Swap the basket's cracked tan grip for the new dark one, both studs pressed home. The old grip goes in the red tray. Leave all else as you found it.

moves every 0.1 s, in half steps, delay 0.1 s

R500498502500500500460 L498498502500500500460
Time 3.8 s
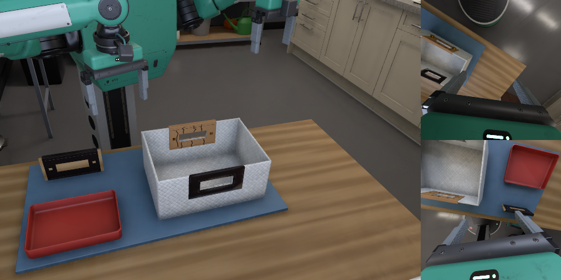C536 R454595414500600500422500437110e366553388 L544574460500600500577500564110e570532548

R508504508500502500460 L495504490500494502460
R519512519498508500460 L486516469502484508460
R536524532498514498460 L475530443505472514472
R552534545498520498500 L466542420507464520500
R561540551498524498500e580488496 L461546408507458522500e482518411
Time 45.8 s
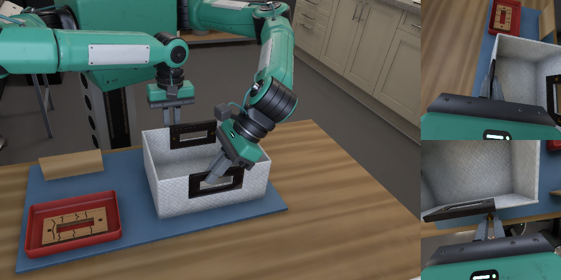C536 R481624433502600495405500468013e403554387 L506621383446582482468500595005e547565485

R498500494
R501500490
R503498488
R505498488
R506498490
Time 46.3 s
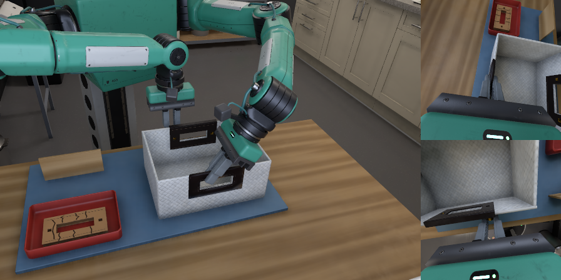C536 R481624430502600495405500468013e402554387 L506621383446582482468500595005e547565485

hold
hold
hold
R502498496 L498500506
R505498488500498500500 L497500510
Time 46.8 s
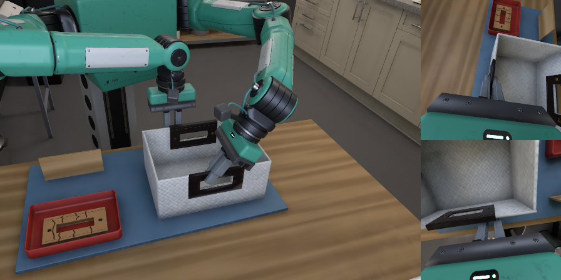C536 R482624429501600495405500468013e402555387 L506621383445582482468500595005e547565485

R507500482 L495502516
R509500478498498498500 L491504522
R511500475496498498500 L485508525
R514500471494498496500 L483512529
R514500471
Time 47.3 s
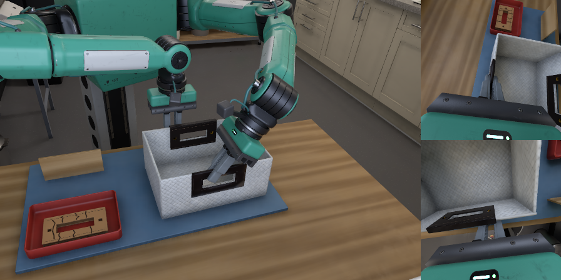C536 R482624428500600499406499465013e401556386 L508620384447582479465502594005e549564487

L477512527
hold
R513498475492502496500
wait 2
R511498481492504496500 L477508519
R509498488 L477506511
R506498496492506496500 L482504503
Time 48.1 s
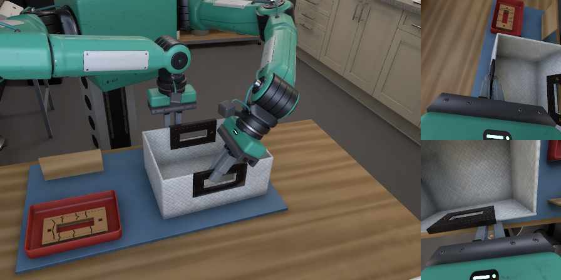C536 R482624428500600498406499466013e401556386 L508620384446582479465501594005e549565487

R504498504 L488502499
R502498508 L494500500
R499498510498500498500 L496498502
R497498510
hold
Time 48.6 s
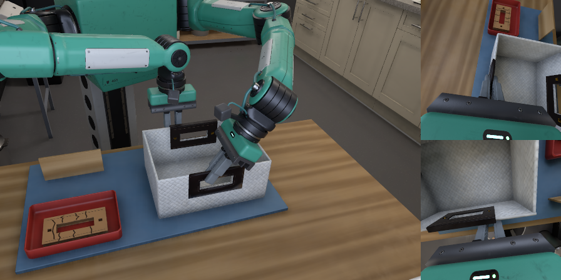C536 R482624428501600495405500469013e402555387 L506621384445582482469499595005e547566485

hold
R500498502500500500500 L500498502500500500500
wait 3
R500498502500500500517 L500498504500500500521
hold
hold
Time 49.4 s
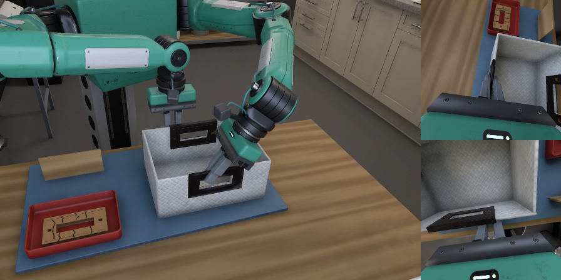C536 R482624428502600495405500469026e402555386 L506621384445582483469499595018e547566485

hold
R500498504500500500540 L500496502500500500534
R493494524500498500540 L510484505498498500500
R485486549500498500529 L522466507498498500533
R481454561 L535442514
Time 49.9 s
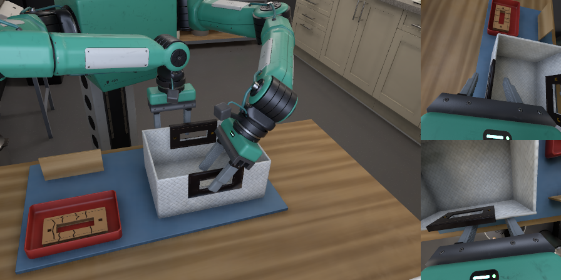C536 R481624431502600495405500468080e403554387 L508619384446582482468500595071e548564487

R481422559 L545422518
R486420547e503454516 L543408516
R490440534e503464514 L531406514
R493464516 L520424509
R498484506 L512446505
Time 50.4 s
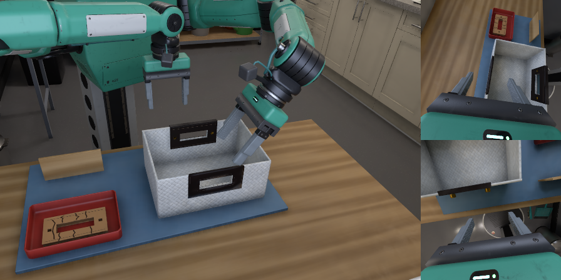C536 R477608443502600495405500468080e403544390 L517597387445582481468500595080e549555490

L506472504
L504486504
L500496504
hold
hold
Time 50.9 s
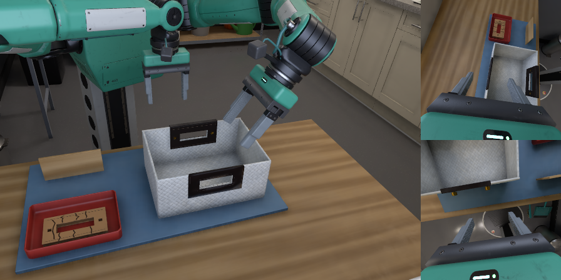C536 R477607443502600495405500468080e403544390 L519592387445582481468500595080e549553490

hold
hold
hold
hold
hold
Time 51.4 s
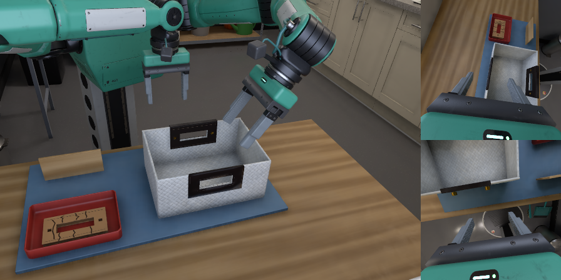C536 R477607443502600495405500468080e403544390 L519592387445582481468500595080e549553490

hold
hold
hold
hold
hold
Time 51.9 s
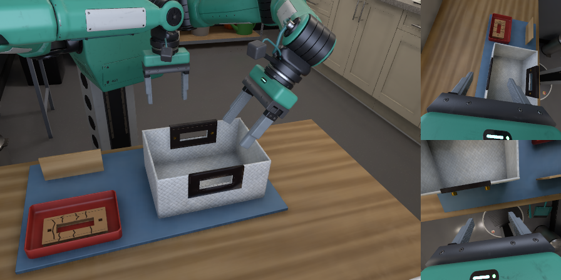C536 R477607443502600495405500468080e403544390 L519592387445582481468500595080e549553490

done
